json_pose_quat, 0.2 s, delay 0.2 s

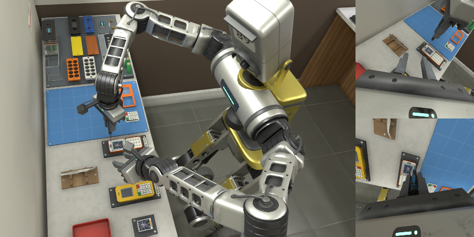R 462 -116 107, 0 0 -100, 40 -92 0, 16. L 461 43 139, 37 -67 -64, -88 -48 0, 34. Base. Camera 572 534 1006, -30 -54 -78, -93 34 12
{"right": {"position": [0.462, -0.116, 0.107], "rotation": [0.001, -0.979, -0.204, -0.001], "gripper": 0.016}, "left": {"position": [0.461, 0.043, 0.139], "rotation": [0.214, 0.781, -0.461, 0.363], "gripper": 0.034}, "base": [0.000, 0.000, 0.000]}

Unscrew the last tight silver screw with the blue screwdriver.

{"right": {"position": [0.462, -0.117, 0.110], "rotation": [0.000, -0.988, -0.153, 0.002], "gripper": 0.000}, "left": {"position": [0.461, 0.042, 0.139]}}
